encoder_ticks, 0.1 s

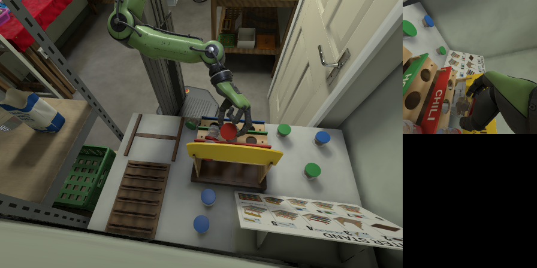R joints -4 54 92 -56 21, 468 -604 234, -4 -66 -75, 97 -21 14, 45, tips 15 16 124, 24 76 125, 6 76 125, -11 43 56. Torso joints 861. Base. Camera 511 -930 741, -21 48 -85, 95 32 -6
2008,2666,3092,1410,2290,45,15,16,124,24,76,125,6,76,125,-11,43,56,861,0,0,2048

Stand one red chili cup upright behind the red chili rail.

2022,2655,3053,1506,2198,31,16,28,122,23,69,124,7,70,124,-11,43,56,861,0,0,2048
